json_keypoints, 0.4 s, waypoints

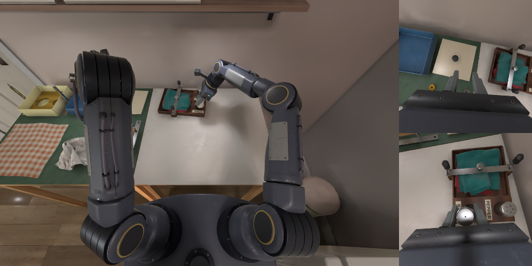R 658 7 87, 3 50 -87, 100 -8 -1, 38. L 644 359 189, 49 4 -87, 9 -100 1, 32. Base. Head 0 57. Camera 45 1 716, 54 0 -84, 0 -100 0
{"right": {"points": [654.6, -52.5, 190.7, 629.4, 9.3, 86.9, 686.8, 5.0, 86.4]}, "left": {"points": [584.8, 354.5, 293.4, 646.4, 333.3, 189.3, 641.8, 385.2, 189.0]}, "base": [0.0, 0.0, 0.000], "head": [-0.001, 0.994]}

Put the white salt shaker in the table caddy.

{"right": {"points": [668.0, -42.6, 184.6, 661.6, 18.0, 80.7, 682.6, 16.3, 80.6]}, "left": {"points": [584.5, 354.1, 293.9, 646.1, 332.7, 189.9, 641.5, 384.6, 189.5]}, "base": [-0.1, 0.1, 0.000], "head": [0.001, 0.993]}
